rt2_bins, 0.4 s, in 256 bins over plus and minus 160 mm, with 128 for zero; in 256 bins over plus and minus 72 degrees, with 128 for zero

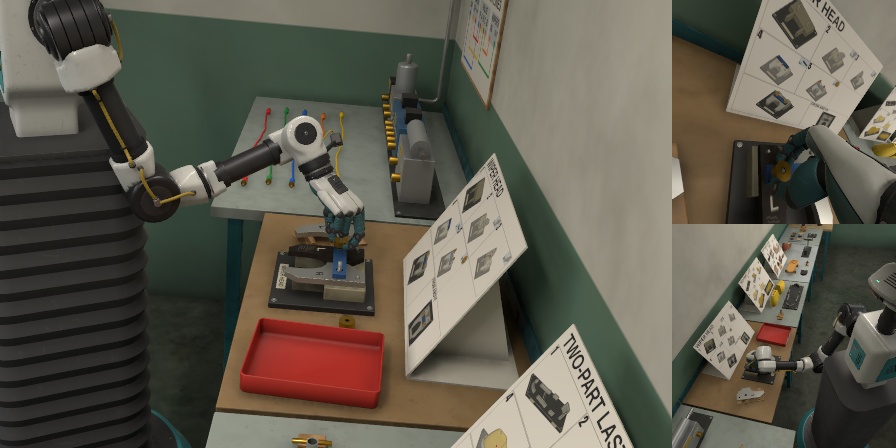R 482 -313 79, -1 1 -100, 51 -86 -1, 21, tips 17 29 124, 23 64 125, 6 65 125, -10 40 62, -21 40 56. Base. Camera -193 -1529 764, 43 80 -42, 89 -44 9

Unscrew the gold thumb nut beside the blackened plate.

0 128 128 128 128 128 209 240 127 128 128 129 129 128 128 128 128 128 128 126 128 128 126 128 128 128
